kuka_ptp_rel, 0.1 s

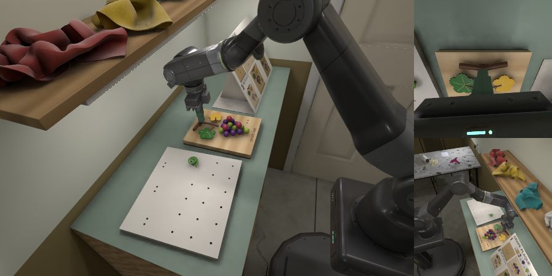R joints 12 56 58 -2 70 -18, 652 -200 57, -9 -1 -100, 11 -99 0, 0. Torso joints 471. Base. Camera 356 394 583, 31 -66 -69, -93 -37 -6

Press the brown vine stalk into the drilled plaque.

PTP_REL {A1 -1.20, A2 -1.69, A3 1.75, A4 0.20, A5 -0.43, A6 2.96}
GRIP(40.0)
SET_base({forward 0.3, left 0.0, turn_left 0.02})
